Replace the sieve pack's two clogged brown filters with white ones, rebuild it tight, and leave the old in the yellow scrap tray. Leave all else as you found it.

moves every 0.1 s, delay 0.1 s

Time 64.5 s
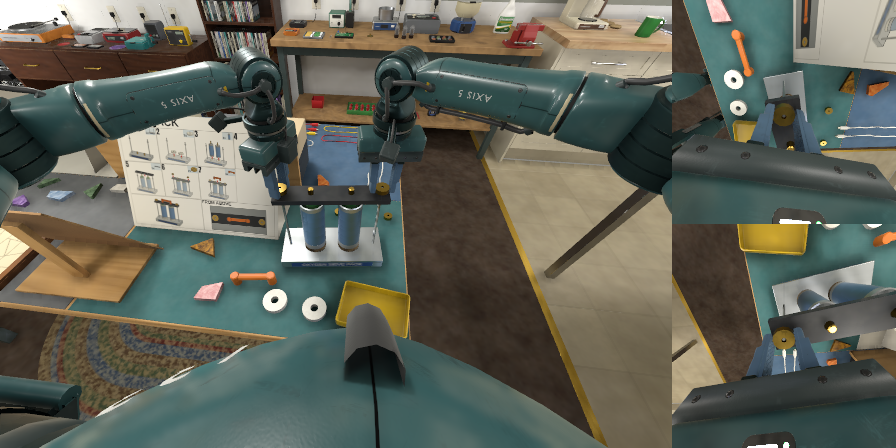C549 R524592352500600500402500478029e580533303 L471591351499600500518500598027e408538309 E506549

R500499500500464500500 L501499500501464500500
R501499500500486500500 L501499500500486500500
hold
hold
R500499500500500500510 L500499500500500500510
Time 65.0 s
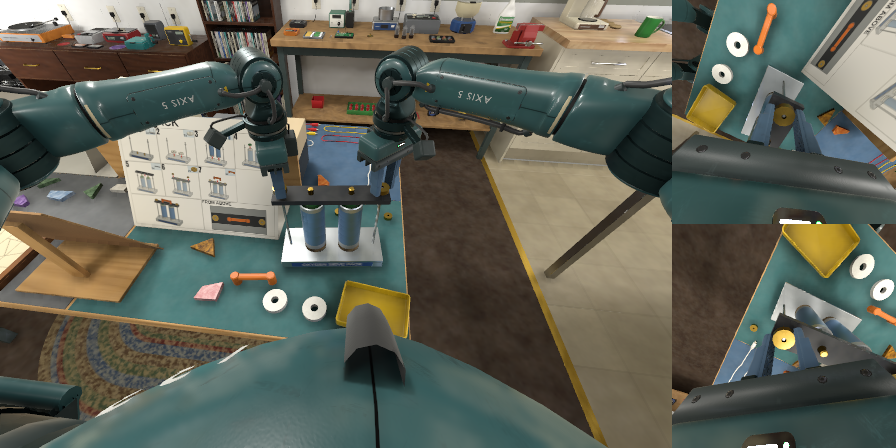C549 R524592352500600500421500439029e580533303 L472591351499600501475499597027e408538310 E506549

R500499500500500500509
hold
hold
R500501500500509499500 L500501500500509500500
R500500499500530500500 L500501500500530500500
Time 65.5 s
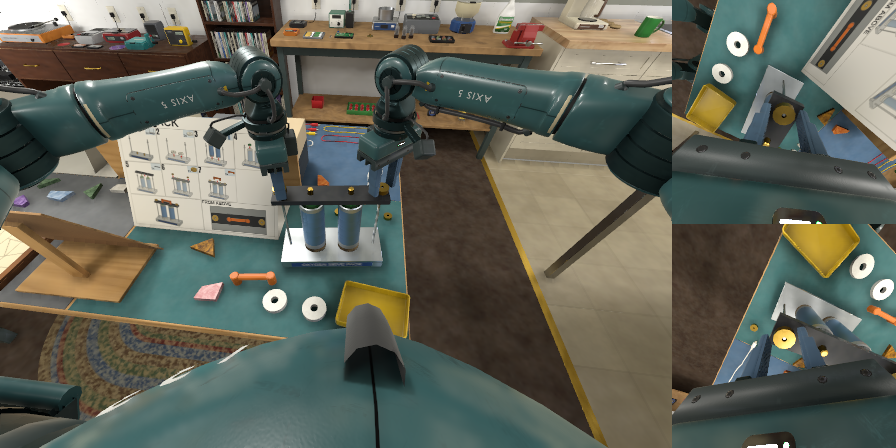C549 R523592352500600500420501440038e579533303 L471591351499600501477499597037e408538310 E506549

R500500500500547500500e500494499 L500500499500547500500
R500500500500553500500 L500500499500553500500
R500500500500554500500 L500500500500554500500e499496500
R500500500500554500500 L500500500500554501500
R500500500500555500500 L500499500500555501500
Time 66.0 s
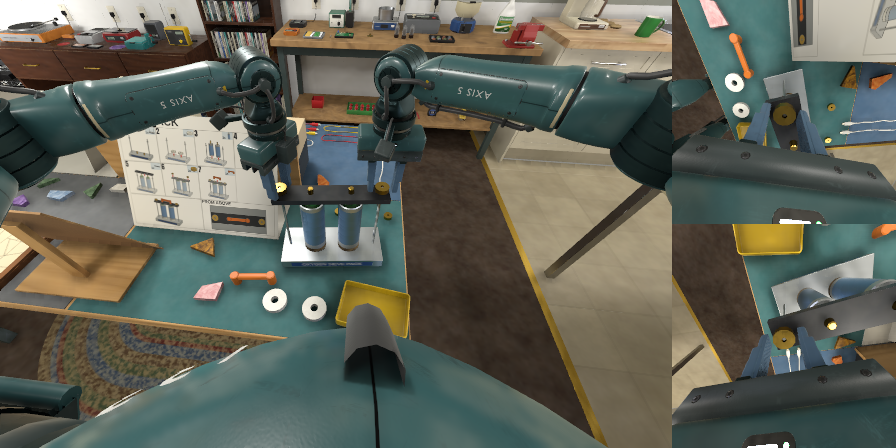C549 R524592352501600500403501525038e579531303 L472591351499600501561500579037e408537310 E506549

R500500500501555500500 L500500500500555500500
R500500500501554500500 L500500501500554500500
R500500500500554500500 L500500500500554500500
R500500500500554500500 L500500500500554500500
R500500500501554500500 L500500500500554501500
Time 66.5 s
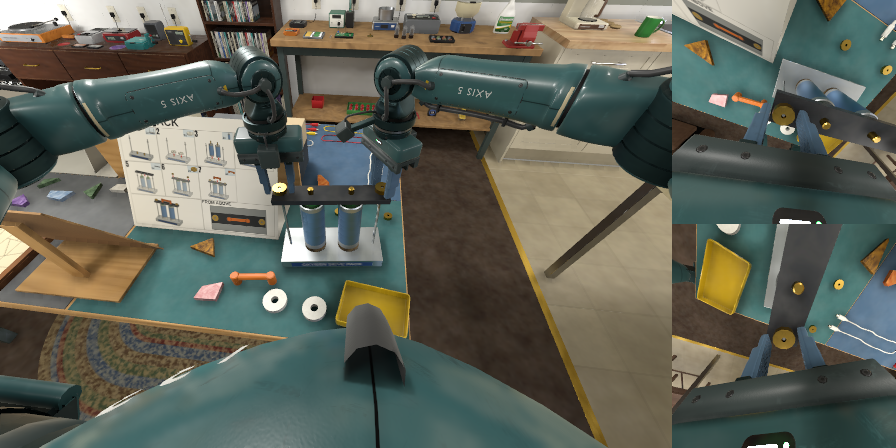C549 R524592352501600500472500596038e579530303 L472590351499600501599501488037e408538310 E506549

R500499500501554500500 L500500500500554501500
R500499500500555500500 L500500500500555500500e500497501
R500500500500554500500 L500500500500554500500
R500500500501554500500 L500500500500554500500
R500500500501554500500 L500500500500554500500
